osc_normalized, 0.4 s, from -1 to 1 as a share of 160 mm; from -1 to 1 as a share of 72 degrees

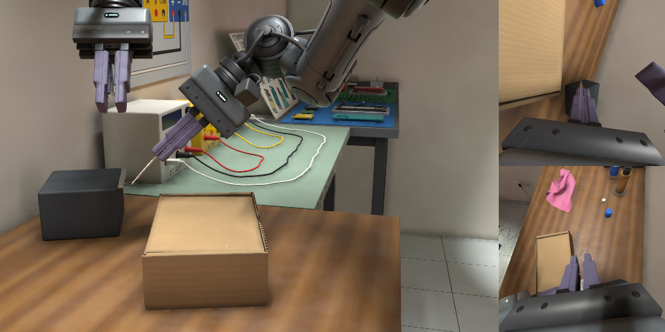R 524 81 213, -9 58 -81, 99 15 0, 12. L 475 20 136, 71 24 -66, 67 3 74, 0. Base. Camera 301 761 312, 7 -96 -26, -100 -7 0

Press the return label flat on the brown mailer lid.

[-0.330, -0.160, -0.331, 0.000, 0.000, 0.000, 0.74, -0.383, 0.417, -0.005, -0.075, 0.019, -0.022, 1.00, 0.000, 0.000, 0.000]
